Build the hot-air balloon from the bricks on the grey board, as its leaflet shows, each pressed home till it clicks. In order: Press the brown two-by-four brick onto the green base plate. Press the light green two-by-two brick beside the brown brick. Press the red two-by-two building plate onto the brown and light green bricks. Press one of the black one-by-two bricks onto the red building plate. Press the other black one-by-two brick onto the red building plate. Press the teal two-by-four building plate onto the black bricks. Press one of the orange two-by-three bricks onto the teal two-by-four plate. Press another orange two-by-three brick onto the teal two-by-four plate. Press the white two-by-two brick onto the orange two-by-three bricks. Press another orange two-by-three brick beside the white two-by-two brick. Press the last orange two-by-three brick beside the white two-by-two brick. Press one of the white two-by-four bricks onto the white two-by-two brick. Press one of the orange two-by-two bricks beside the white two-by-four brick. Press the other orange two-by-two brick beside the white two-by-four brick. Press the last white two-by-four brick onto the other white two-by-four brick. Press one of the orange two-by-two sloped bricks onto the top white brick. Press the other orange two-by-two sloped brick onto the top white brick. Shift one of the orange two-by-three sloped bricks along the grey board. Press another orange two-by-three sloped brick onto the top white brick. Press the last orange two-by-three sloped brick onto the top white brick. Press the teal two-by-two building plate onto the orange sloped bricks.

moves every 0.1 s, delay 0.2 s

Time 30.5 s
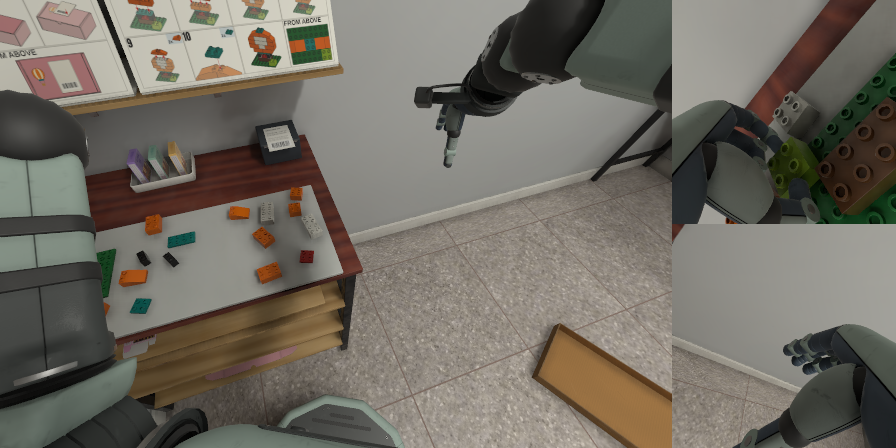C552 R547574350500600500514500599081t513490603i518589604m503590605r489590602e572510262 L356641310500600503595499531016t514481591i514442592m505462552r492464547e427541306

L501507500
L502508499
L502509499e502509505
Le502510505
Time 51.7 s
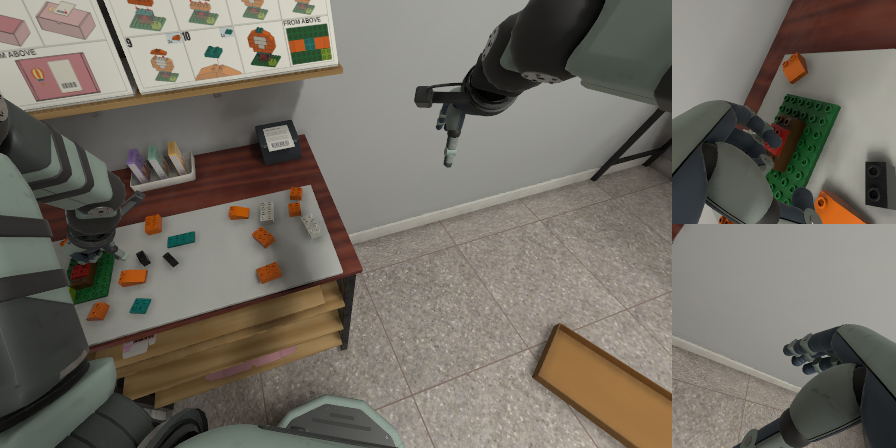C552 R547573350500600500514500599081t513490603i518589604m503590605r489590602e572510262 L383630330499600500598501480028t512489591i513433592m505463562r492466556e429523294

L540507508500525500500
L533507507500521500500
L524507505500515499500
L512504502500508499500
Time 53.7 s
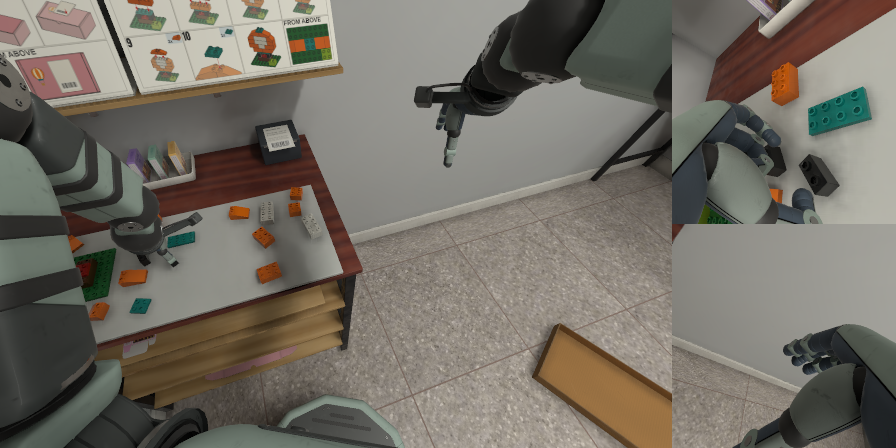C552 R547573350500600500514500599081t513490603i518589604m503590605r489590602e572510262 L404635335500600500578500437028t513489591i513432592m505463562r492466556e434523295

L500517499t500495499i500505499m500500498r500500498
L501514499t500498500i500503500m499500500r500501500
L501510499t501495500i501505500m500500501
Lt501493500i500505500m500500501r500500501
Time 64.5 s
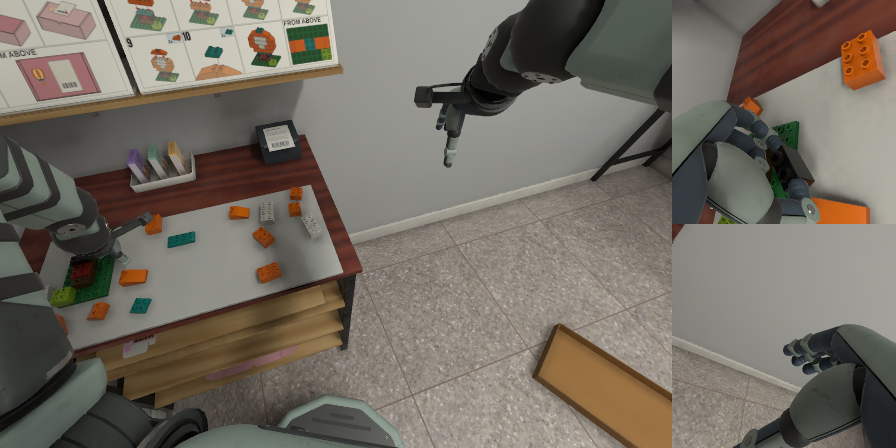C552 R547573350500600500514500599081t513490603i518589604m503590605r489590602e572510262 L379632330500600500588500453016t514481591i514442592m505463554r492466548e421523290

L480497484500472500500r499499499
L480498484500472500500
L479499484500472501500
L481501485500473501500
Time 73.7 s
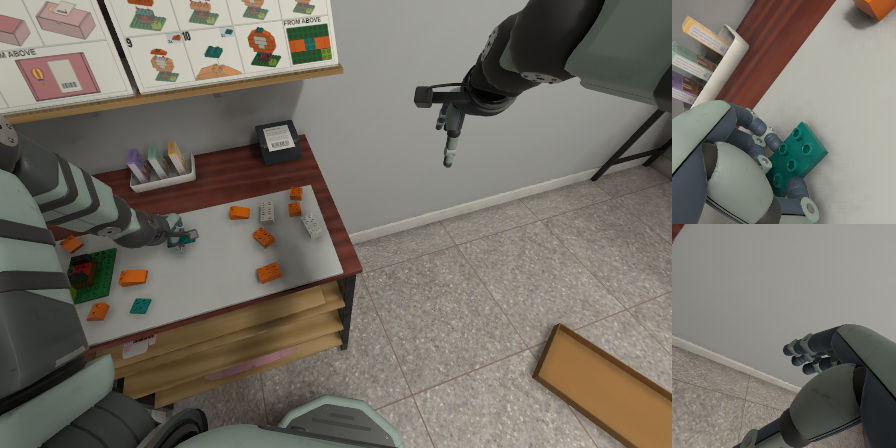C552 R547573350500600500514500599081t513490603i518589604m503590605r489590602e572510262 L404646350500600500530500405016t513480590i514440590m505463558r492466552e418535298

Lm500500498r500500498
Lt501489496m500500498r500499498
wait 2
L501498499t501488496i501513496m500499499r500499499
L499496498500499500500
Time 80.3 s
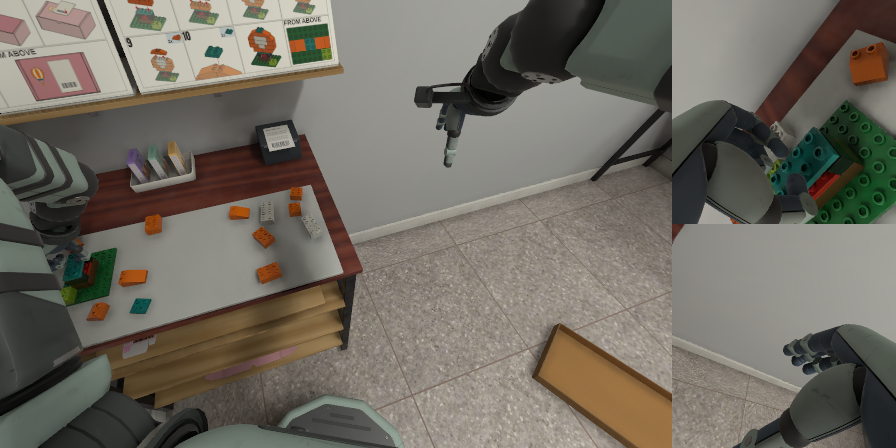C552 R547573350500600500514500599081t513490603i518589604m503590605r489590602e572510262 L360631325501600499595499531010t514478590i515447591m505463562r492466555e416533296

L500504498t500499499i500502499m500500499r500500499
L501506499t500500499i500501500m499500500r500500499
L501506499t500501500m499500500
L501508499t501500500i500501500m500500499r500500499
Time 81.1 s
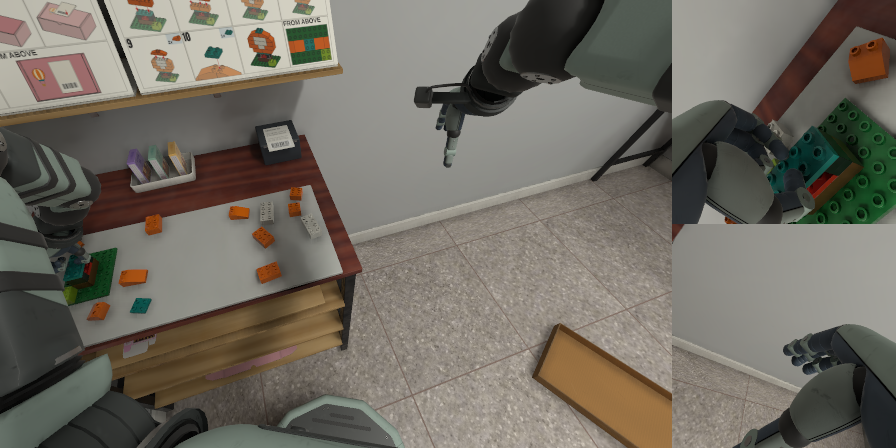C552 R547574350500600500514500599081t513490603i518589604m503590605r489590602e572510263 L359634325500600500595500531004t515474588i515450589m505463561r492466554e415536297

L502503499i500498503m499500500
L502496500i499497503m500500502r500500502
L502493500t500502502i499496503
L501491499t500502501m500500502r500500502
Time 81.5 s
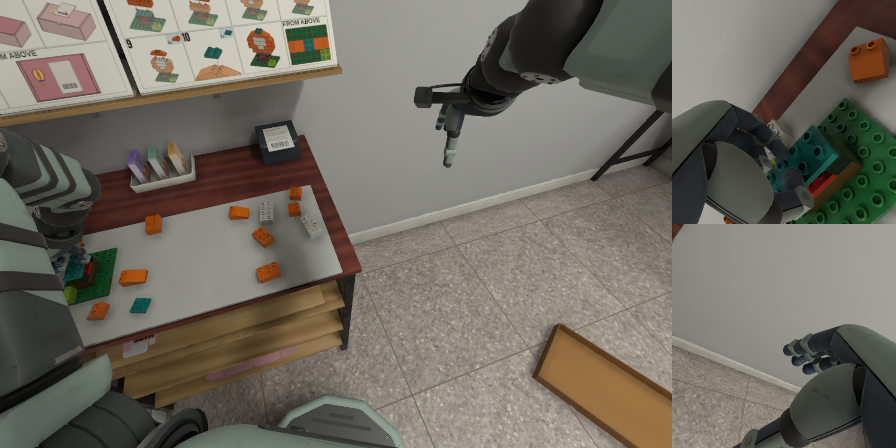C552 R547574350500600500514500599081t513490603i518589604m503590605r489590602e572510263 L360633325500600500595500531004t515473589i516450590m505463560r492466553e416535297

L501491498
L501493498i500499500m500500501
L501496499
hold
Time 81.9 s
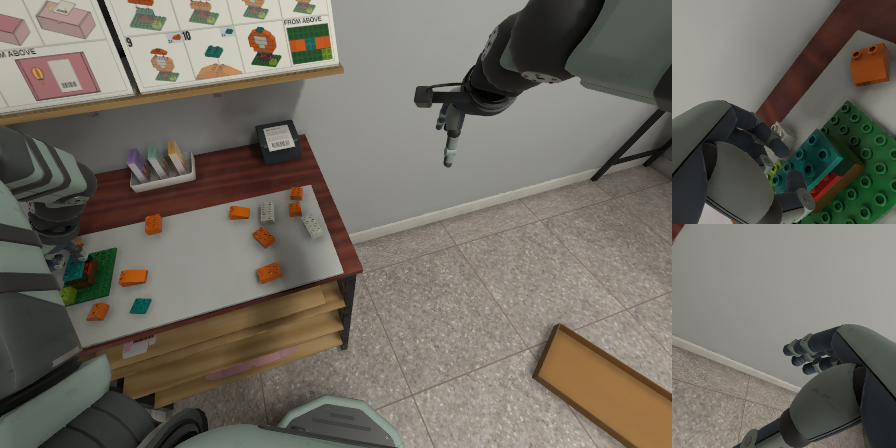C552 R547573350500600500514500599081t513490603i518589604m503590605r489590602e572510262 L360630325501600499595499531008t515475591i515446592m505464562r492466555e416533296

hold
hold
hold
L508495508t500502500i500499500
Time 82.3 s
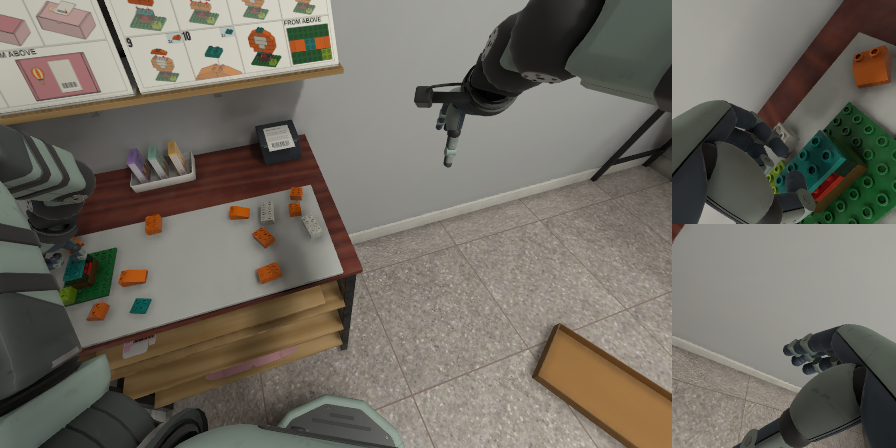C552 R547573350500600500514500599081t513490603i518589604m503590605r489590602e572510262 L360630325501600499595499531008t515475591i515446592m505464562r492466555e417533295

L516492519t499505500i499495500
L523491529500500501500t499508500i499492499
L528493535501499501500t499510500i499490499
L530498539t499509500i499491499
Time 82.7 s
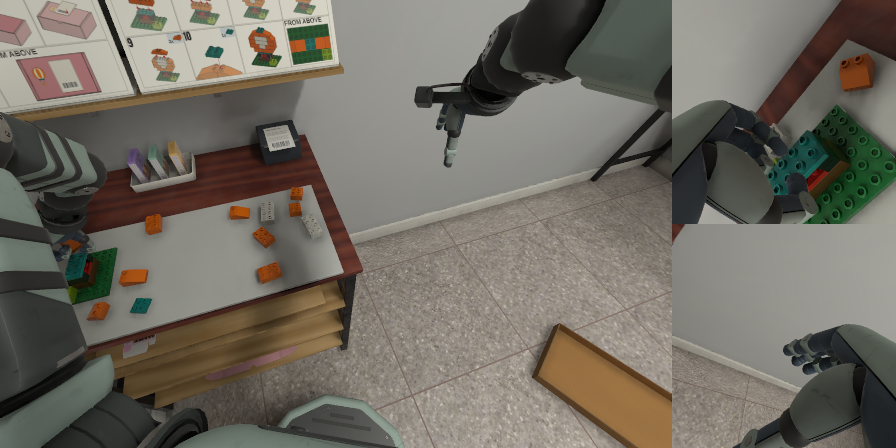C552 R547573350500600500514500599081t513490603i518589604m503590605r489590602e573510262 L366628332501600499595500531014t514480591i514441592m505464562r492466555e422533299

L530505539i499494500
L529511538500499500500
L528515535
L523516528
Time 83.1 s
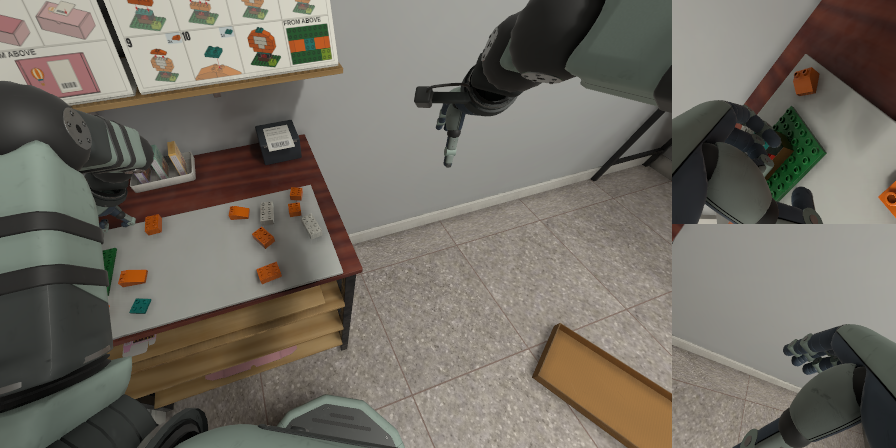C552 R547573350500600500514500599081t513490603i518589604m503590605r489590602e572510262 L378629349500600500595500532027t513488591i513433591m505464562r492466555e431542307

L516513519
L508506508
L503501501
hold
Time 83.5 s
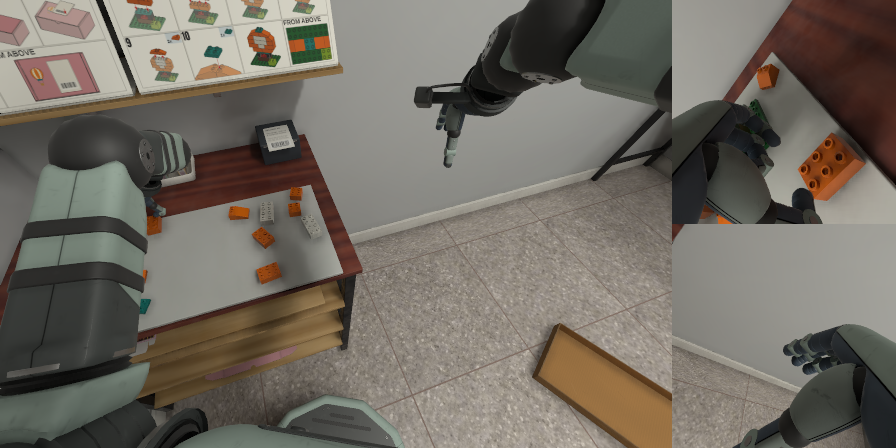C552 R547573349500600500514500599081t513490603i518589604m503590605r489590602e572510262 L385635358500600500595500533028t513489591i513432591m505464562r492466555e437551311

hold
hold
hold
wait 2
L499498498
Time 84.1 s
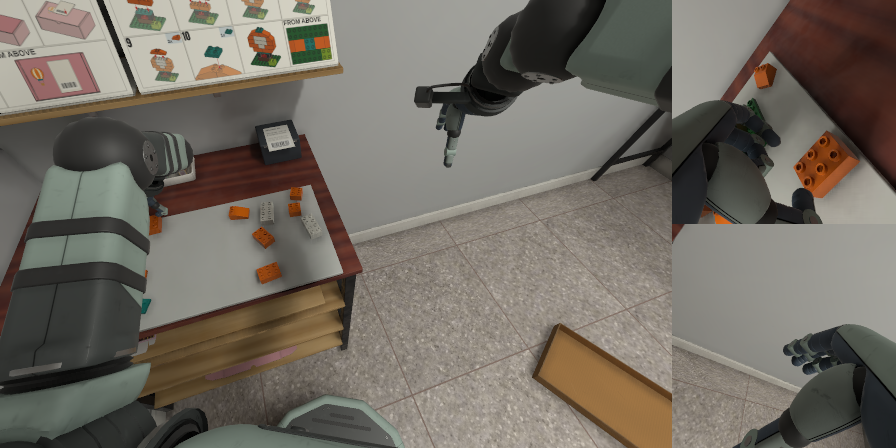C552 R547573350500600500514500599081t513490603i518589604m503590605r489590602e572510262 L385635358500600500595500532028t513489591i513432591m505464562r492466555e437551312

hold
L500499499
hold
hold
L500505499501499501500
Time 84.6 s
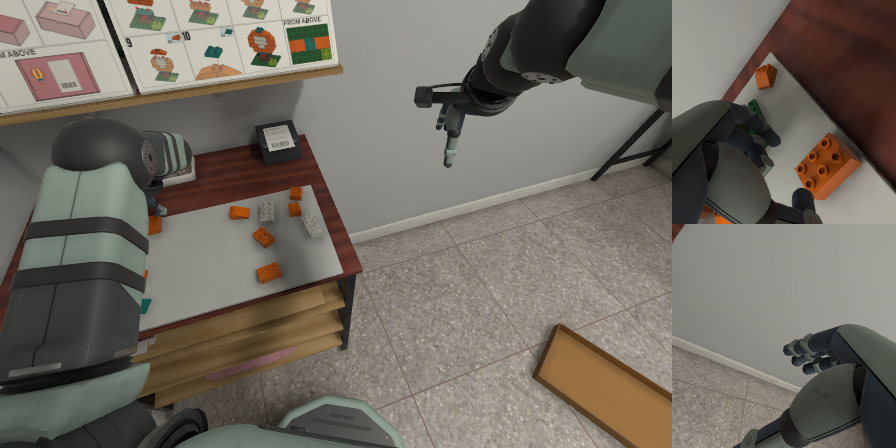C552 R547573350500600500514500599081t513490603i518589604m503590605r489590602e572510262 L384635358500600500595500533028t513489591i513432591m505464562r492466555e436551312

L499511500t500498500i500502500
L499515500500499500500
L500515500t500495499i500505499m500500498r500500499
L501513499t500498500i500502500m500500501r500500501
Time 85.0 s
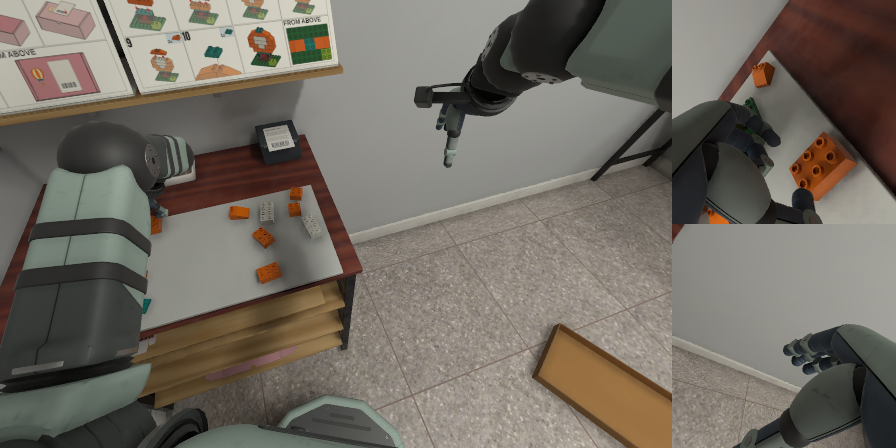C552 R547573350500600500514500599081t513490603i518589604m503590605r489590602e572510262 L384638359499600501594501533027t513488591i513433591m505464562r492466555e436555313

L501508498t501495500i501505500m500500501
L501504498t501493501i500504501m500500501r500500501
Lt501492500i500505500
Lt500498500i500505500
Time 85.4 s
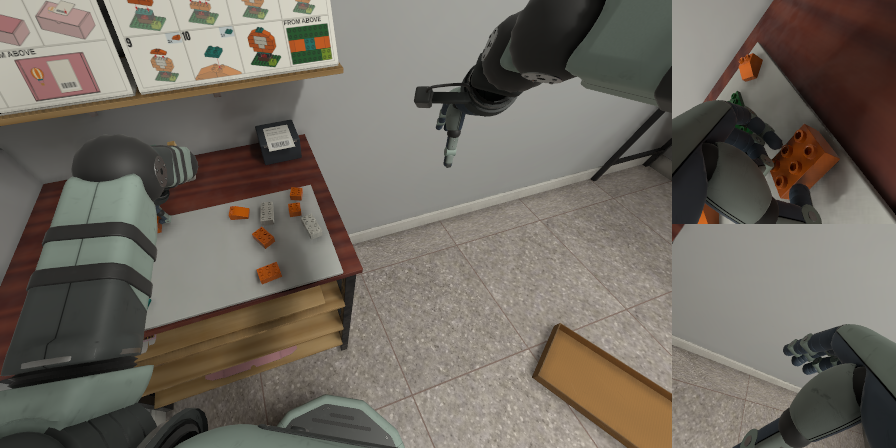C552 R547573349500600500514500599081t513490603i518589604m503590605r489590602e572510262 L384643359500600500594500534020t513484590i514438591m505464563r492466556e436558313

Lt500503499i501502499
Lt500500499i501506498m500500498r500500498
Lt500494498i501508497m500500497
Lt501492497r500500497
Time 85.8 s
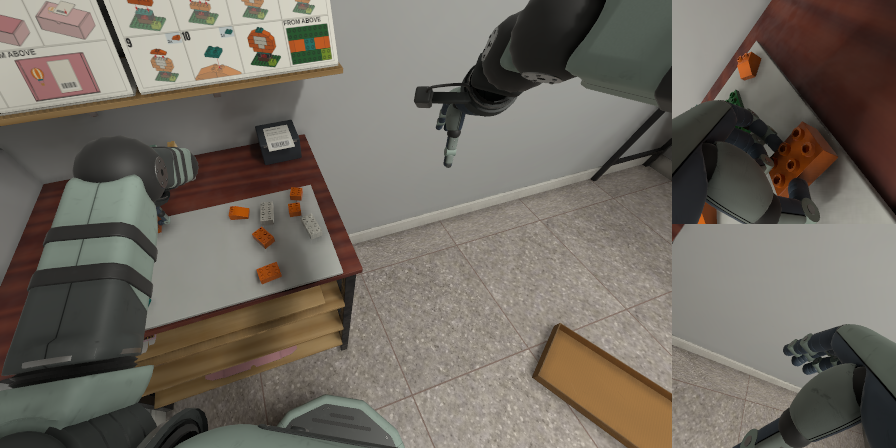C552 R547573350500600500514500599081t513490603i518589604m503590605r489590602e572510262 L384643359500600500594500534018t514482591i514440591m505464562r492466556e436558313

Lt501489497i501509497m500500497
L499497497t501488496i502511496m500500497r500500498
L494491490t501487496i502513495r500500498
L486482481m500500497r500500498
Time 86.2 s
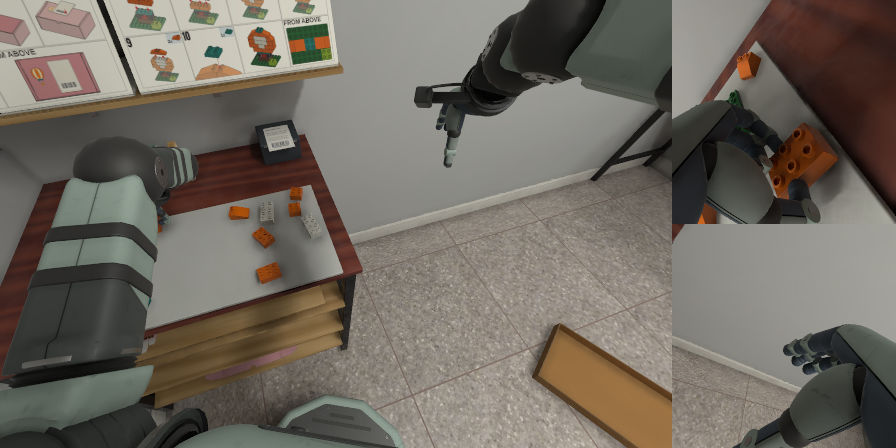C552 R547573350500600500514500599081t513490603i518589604m503590605r489590602e572510262 L384643359500600500594500534016t514481590i514442591m505463559r492466553e436558313

L479474473r500500498
L474470467500501499500t501487495m500500497r500500498
L472470464
L471472464500501500500m500499498r500499498
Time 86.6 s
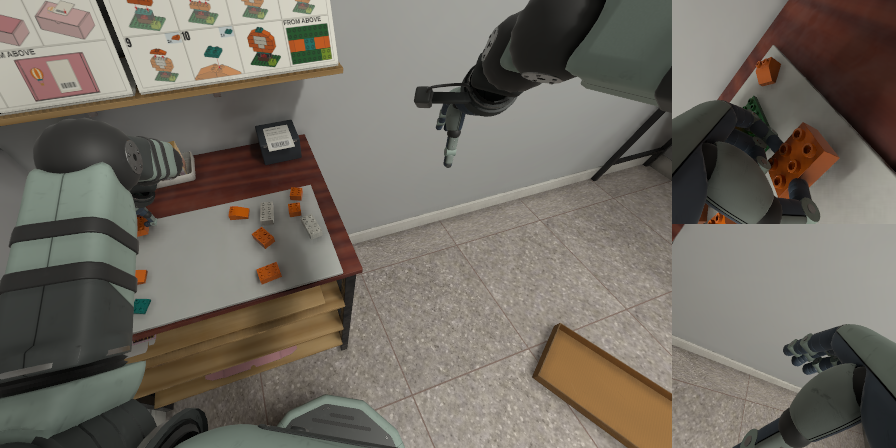C552 R547573349500600500514500599081t513490603i518589604m503590605r489590602e572510262 L377635350500600500594500534016t514481591i514442591m505463556r492466550e429545307

L470477463
L471484463499501501500
L478497471
L486508482500501500500m500500499r500499499
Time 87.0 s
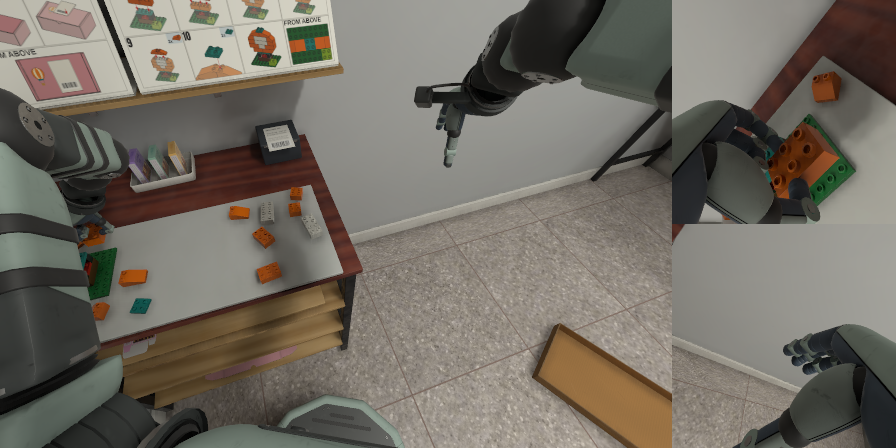C552 R547573350500600500514500599081t513490603i518589604m503590605r489590602e572510262 L364625335500600501595500532016t514481591i514442592m505462553r492465548e420533298

L494509492
hold
hold
hold
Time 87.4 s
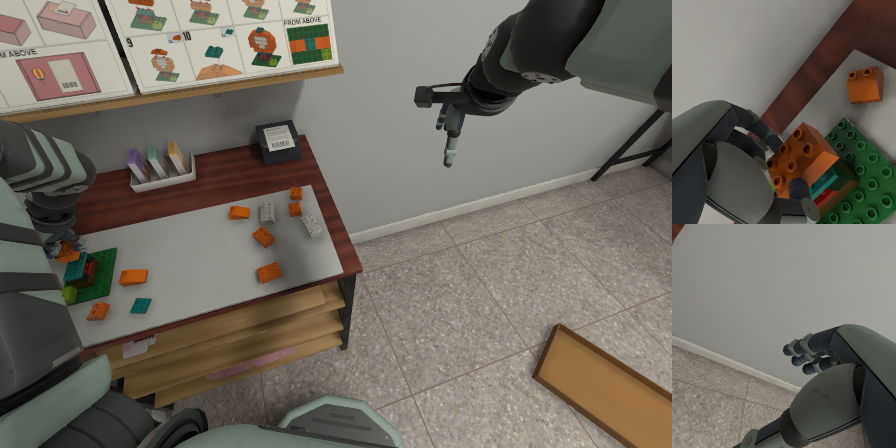C552 R547573350500600500514500599081t513490603i518589604m503590605r489590602e573510262 L359628329500600500595500531016t514481591i514442592m505462553r492464547e417533296

hold
hold
hold
hold
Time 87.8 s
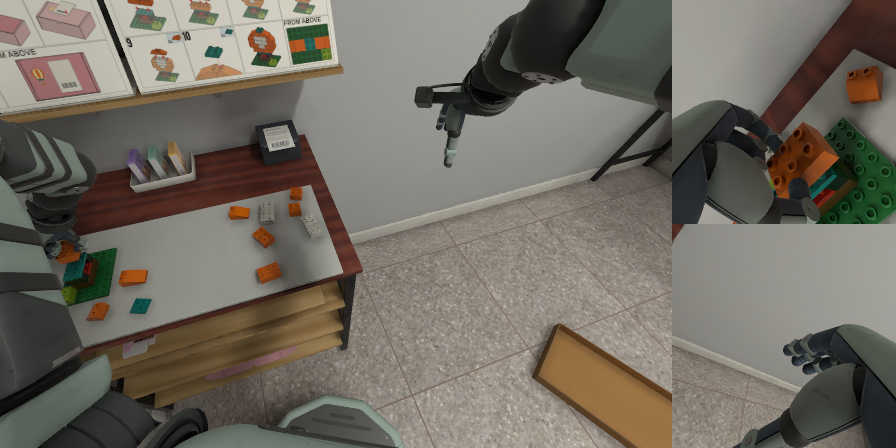C552 R547573350500600500514500599081t513490603i518589604m503590605r489590602e572510262 L359628329500600500595500531016t514481591i514442592m505462552r492464547e417533296

hold
L502499499
hold
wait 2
L500501498
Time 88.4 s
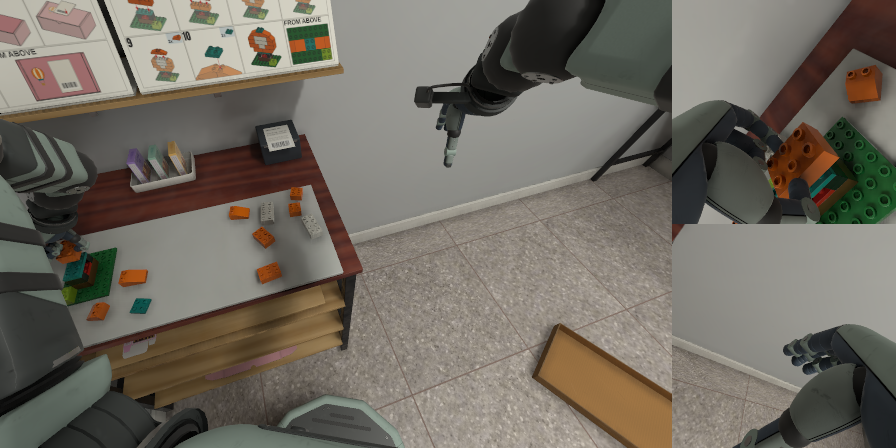C552 R547573350500600500514500599081t513490603i518589604m503590605r489590602e572510262 L359628329500600500595500531016t514481591i514442592m505462552r492464547e417533296

L499502498
L499503498501500501500
L500503498
L500502498
L500502499
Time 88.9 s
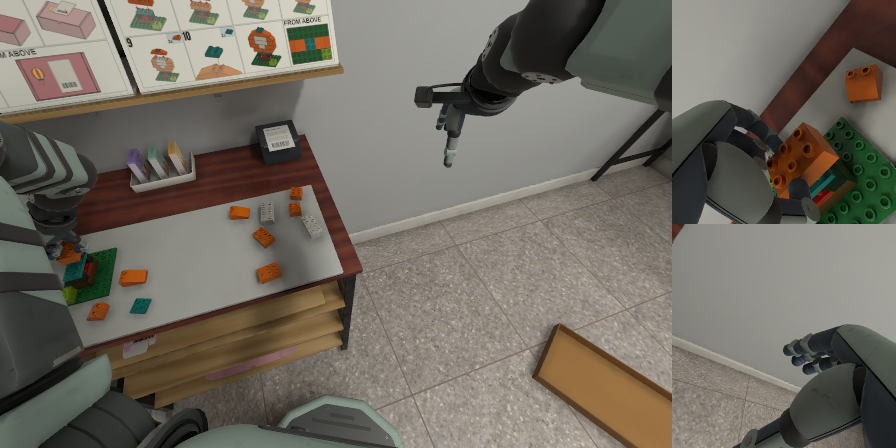C552 R547573350500600500514500599081t513490603i518589604m503590605r489590602e572510262 L359629329499600501595500531016t514481591i514442592m505462552r492464547e416534296

L501503499
L501504499
L501506499
L501508499
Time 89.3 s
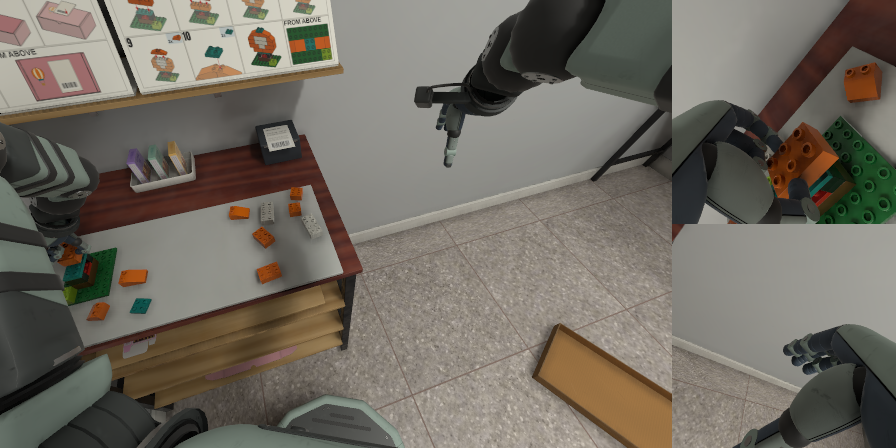C552 R547573350500600500514500599081t513490603i518589604m503590605r489590602e572510262 L358630329499600501595501531016t514481590i514441592m505462552r492464547e416535297

L501510499
L501509498
L502508498500501499500
hold
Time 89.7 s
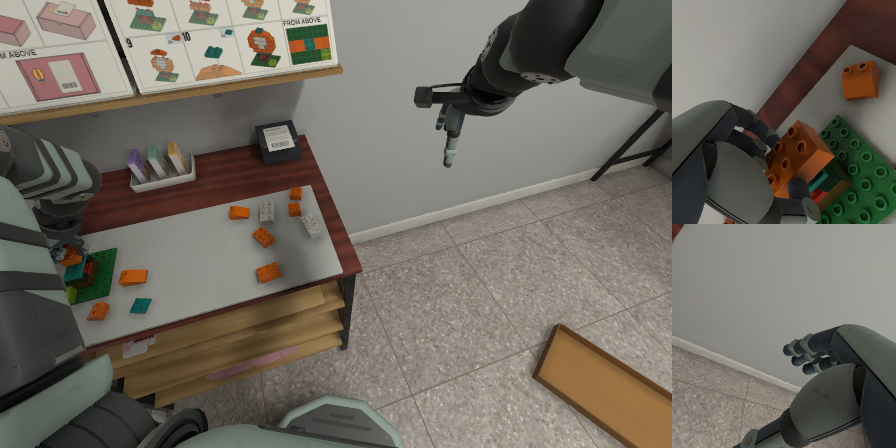C552 R547573350500600500514500599081t513490603i518589604m503590605r489590602e572510263 L358631329498600501595501531016t514481590i514441591m505462552r492464547e415536298

hold
L501502499
L500497499499501499500
L500496499498501499500
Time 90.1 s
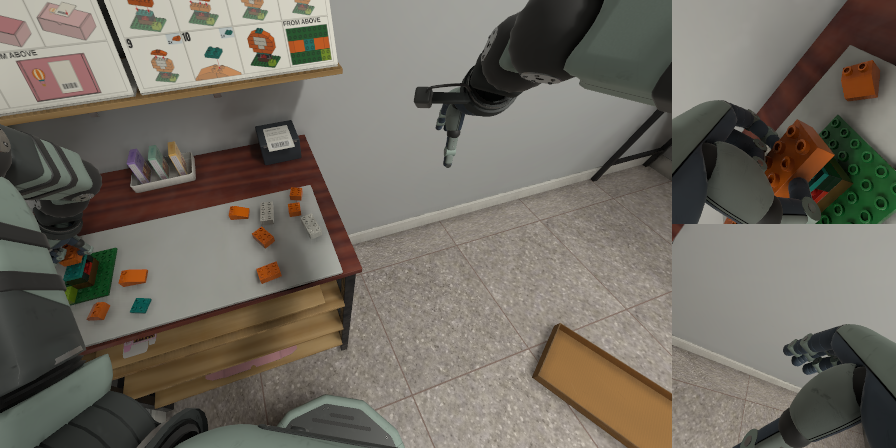C552 R547574350500600500514500599081t513490603i518589604m503590605r489590602e572510263 L358631329499600501595501531016t515481590i514441591m505462552r492464547e415536298

L501496499498501500500
hold
hold
L501498499
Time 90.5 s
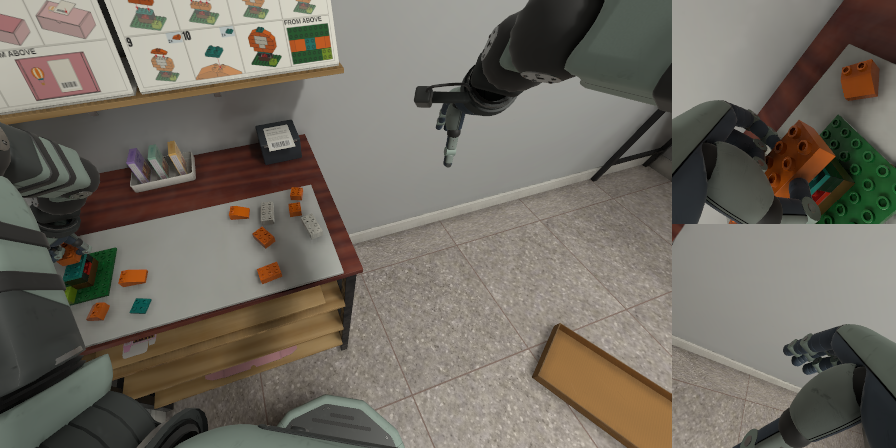C552 R547573350501600500514500599081t513490603i518589604m503590605r489590602e573510262 L359630328500600499596501529016t515481591i514441591m505462552r492464547e417535297

hold
hold
L501500499503500501500
L502500500505500502500
L502500499
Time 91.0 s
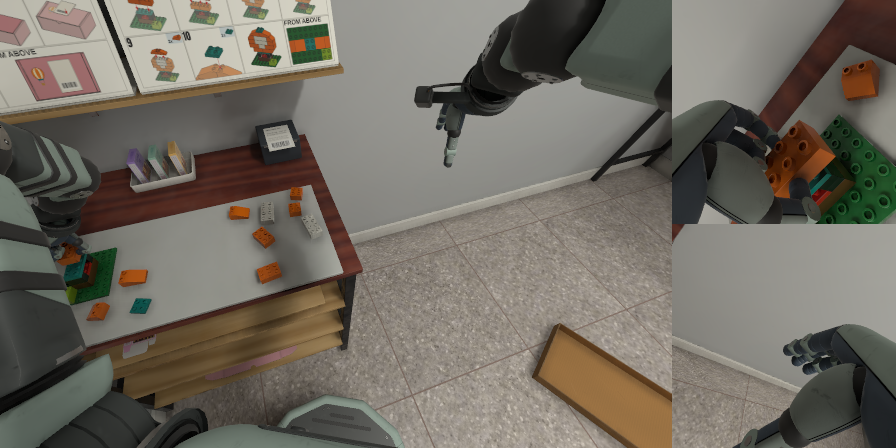C552 R547573350500600500514500599081t513490603i518589604m503590605r489590602e572510262 L359630329499600499596501529016t515481591i514441591m505462552r492464547e416535297

L501501499
L500503499
L500504499
L501504499
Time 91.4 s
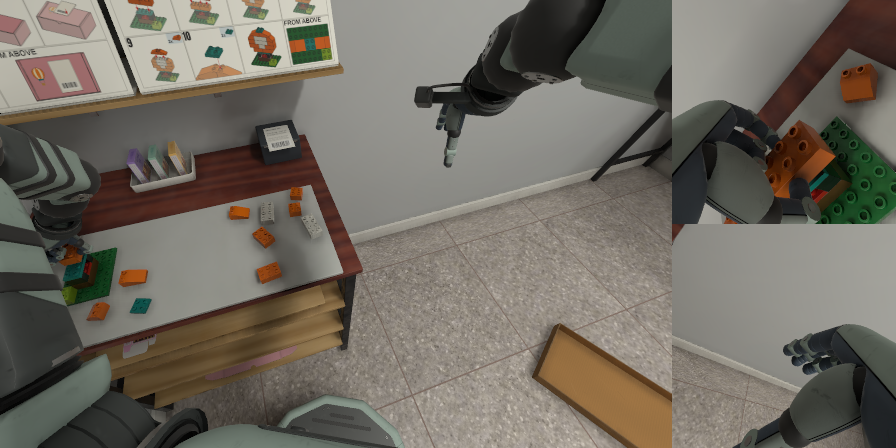C552 R547573350500600500514500599081t513490603i518589604m503590605r489590602e572510262 L359631329498600503596501529016t515481591i514441591m505462552r492464547e416535297

L501506499
L501508498
L501509499
L501508498
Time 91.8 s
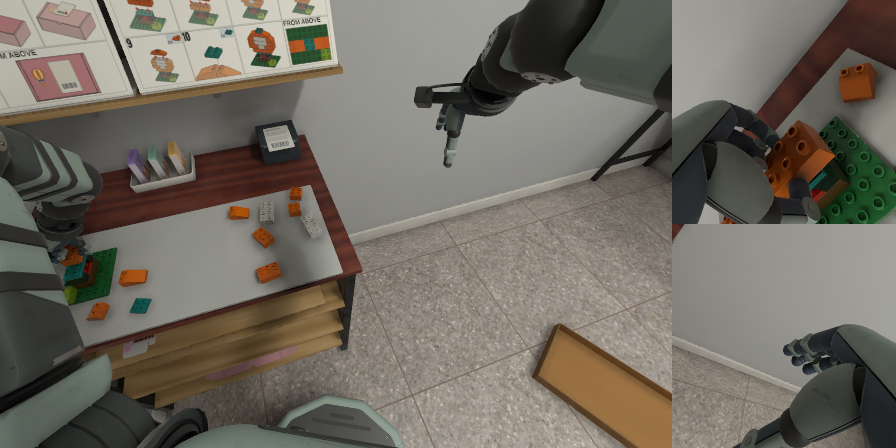C552 R547573350500600500514500599081t513490603i518589604m503590605r489590602e572510263 L358632329497600503596502529016t515481590i514441591m505462552r492464547e415536298

hold
Lt500487496i503514494
hold
L501507498t500490497i502511496
L501503499t500497499i500504499
L500500499t500501500i499500500
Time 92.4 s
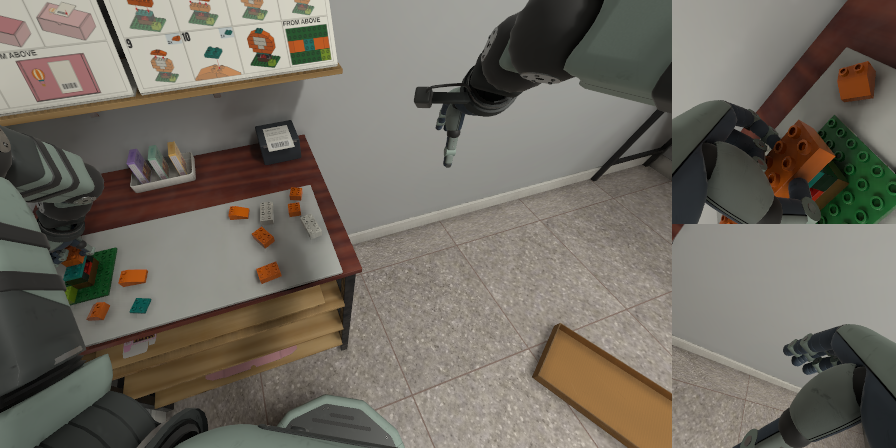C552 R547574350500600500514500599081t513490603i518589604m503590605r489590602e572510263 L358632329497600503596502529016t515481590i515441591m505462552r492464547e415536298

L500499499i499499500
L501498499t500501500
L501497499t500501500i500499500
L501494499t500504500i500497500
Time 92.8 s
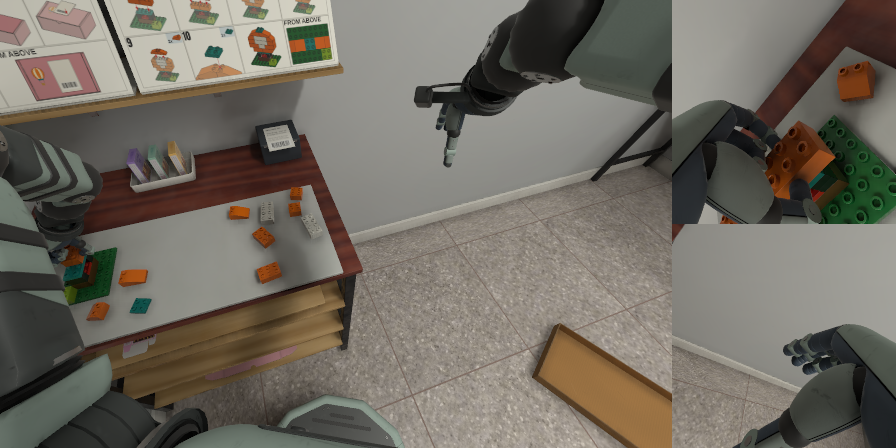C552 R547573350500600500514500599081t513490603i518589604m503590605r489590602e572510262 L359632329498600503596501529018t514482591i514440592m505462552r492464547e416535297

L500484498t499508500i499492500m500501503r500501502
L500476493500498500500m500501505r500501504
L501479479500493500500t498503500r500501504
L501489465499487499500t499500500i500499500m500500505r500501505
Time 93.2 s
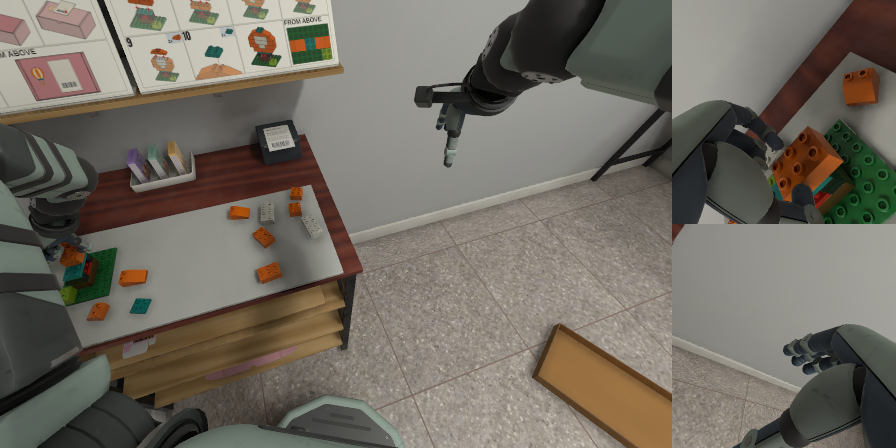C552 R547573350500600500514500599081t513490603i518589604m503590605r489590602e573510262 L358627328498600503595501530027t514489591i513434592m505463555r492465549e416532295

L499502457499484499500m500500505r500501504
L499513455499484499500r500501503
L499519456498484499500m500500503r500500502
L500519458498484499500
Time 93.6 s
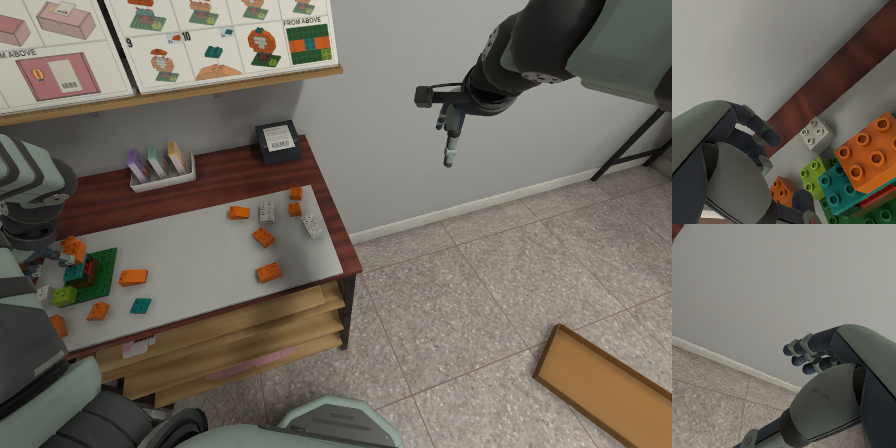C552 R547573350500600500514500599081t513490603i518589604m503590605r489590602e572510262 L358627312499600501587500549028t513489591i513433592m505464561r492466554e412528289

L500516465499487499500
L501511474500491499500
L501505486
L501501495500498500500
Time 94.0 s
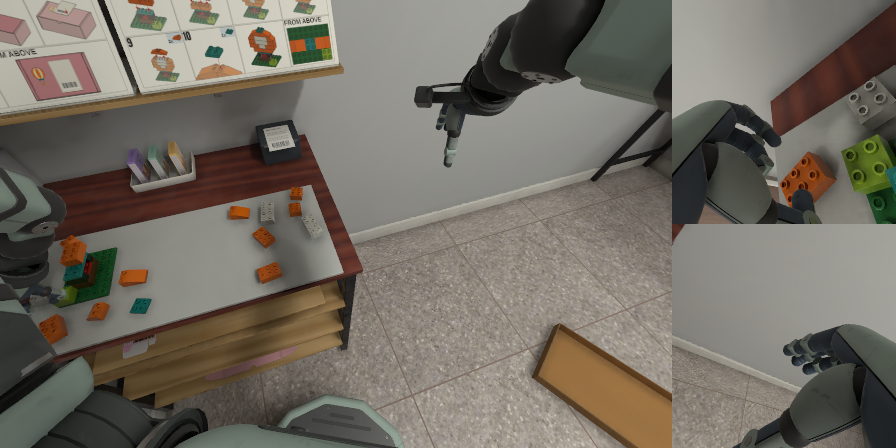C552 R547573350500600500514500599081t513490603i518589604m503590605r489590602e573510262 L358634298501600500576500565028t513489591i513433592m505464562r492466555e407531287

hold
hold
hold
hold
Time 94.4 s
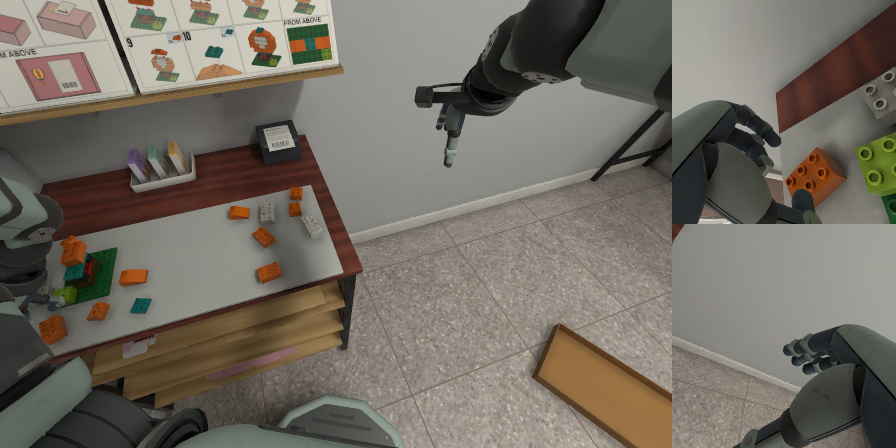C552 R547573350500600500514500599081t513490603i518589604m503590605r489590602e573510262 L358635297501600500575500566028t513489591i513433592m505464562r492466555e406531286

L500505498
L499512498500501501500t501498500i500502500
L500516498t500497499i500502499
L500517499t501494499i501505499m500500498r500500498
L501514499t500497500i500503500m500500501r500501500
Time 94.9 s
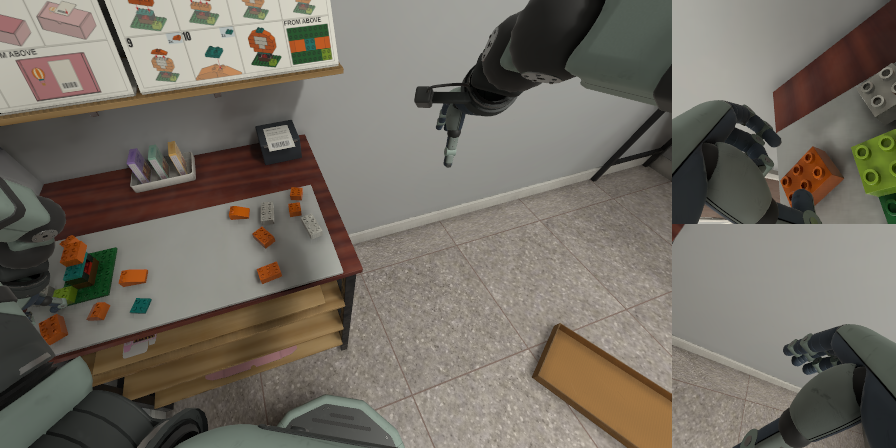C552 R547573350500600500514500599081t513490603i518589604m503590605r489590602e572510262 L358638296500600499575500566027t513488591i513433592m505464562r492466555e405534288

L501510498t501496500i501505500m500500501r500500501
Lt501494501i500504501m500500501r500500501
Lt501493500i500505500
Lt500499500i500505500
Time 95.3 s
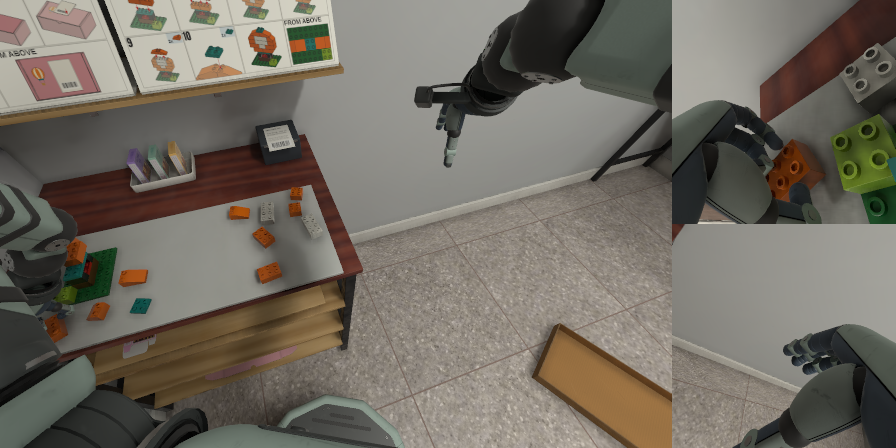C552 R547573350500600500514500599081t513490603i518589604m503590605r489590602e573510262 L358644296500600499575500566020t513483590i514438591m505464563r492466555e404538289

Lt499502499i500503499
Lt500498498i501506497m500500498r500500498
Lt500492497i501508496m500500497
Lt501492498r500500497
